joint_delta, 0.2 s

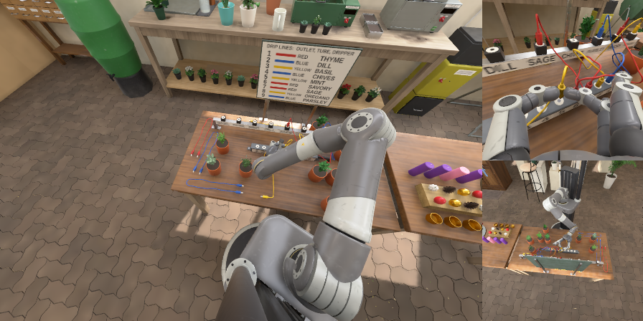R joints -8 68 42 124 75 -112 93, 570 283 89, 91 -6 -41, -4 -100 5, 6, tips 0 -17 158, 30 102 174, 0 12 161, -30 94 177. Torso joints 746. Base. Head 35 61. Camera -6 194 858, 40 28 -87, 57 -82 0

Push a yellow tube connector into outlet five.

R499503498498498501501494t500508495i500504497m500488493r500499500 B500500500
